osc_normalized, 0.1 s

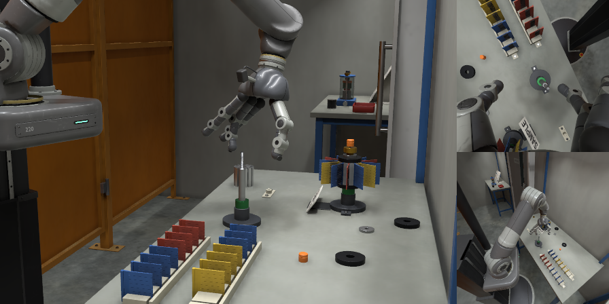R 419 365 1049, -3 -32 -95, -99 11 -1, 110, tips 0 -72 176, 30 125 157, 0 62 178, -30 125 157. Base. Camera 1180 -692 1296, -61 77 -20, 79 62 0

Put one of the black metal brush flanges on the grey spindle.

[0.129, -0.026, 0.026, 0.027, -0.008, -0.089, -0.21, 0.000, 0.019, 0.000, 0.000, 0.000, 0.000, 0.000, -0.027, -0.001, 0.000, 0.000, 0.000, 0.000, 0.000, 0.000]
